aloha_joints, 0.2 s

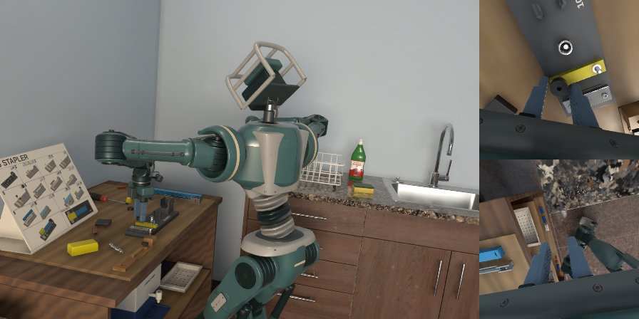R joints 125 72 -119 125 -79 88 -70, 356 -299 182, 0 0 -100, -86 -50 0, 25. L joints 100 69 -117 125 -98 73 140, 353 283 57, 0 0 -100, -99 12 0, 31. Torso joints 385. Base. Camera -863 1128 577, 65 -73 -19, -73 -68 9
[1.749, 1.204, -2.050, 2.186, -1.704, 1.274, 2.440, 0.29, 2.183, 1.252, -2.078, 2.180, -1.376, 1.529, -1.223, 0.23, 0.385, 0.000, 0.000, 0.000]

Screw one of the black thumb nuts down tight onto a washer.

[1.718, 1.209, -2.013, 2.188, -1.711, 1.289, 2.878, 0.21, 2.183, 1.252, -2.078, 2.180, -1.376, 1.529, -1.223, 0.23, 0.385, 0.000, 0.000, 0.000]
